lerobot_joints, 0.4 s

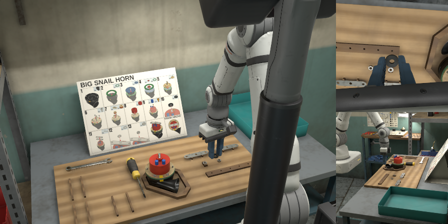R joints 8 20 127 0 33 -16, 460 -59 983, -1 0 -100, -14 99 0, 22. Torso joints 565. Base. Camera -400 420 1704, 82 -29 -50, -34 -94 -1
{"j1.pos": 8.3, "j2.pos": 20.5, "j3.pos": 126.9, "j4.pos": -0.5, "j5.pos": 33.1, "j6.pos": -16.1, "grip.pos": 20, "t1.pos": 565.4, "forward.pos": 0.0, "left.pos": 0.0, "turn_left.pos": 0.0}

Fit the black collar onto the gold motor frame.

{"j1.pos": -6.5, "j2.pos": 21.2, "j3.pos": 120.4, "j4.pos": 0.1, "j5.pos": 38.9, "j6.pos": 9.1, "grip.pos": 16, "t1.pos": 565.4, "forward.pos": 0.0, "left.pos": 0.0, "turn_left.pos": 0.0}
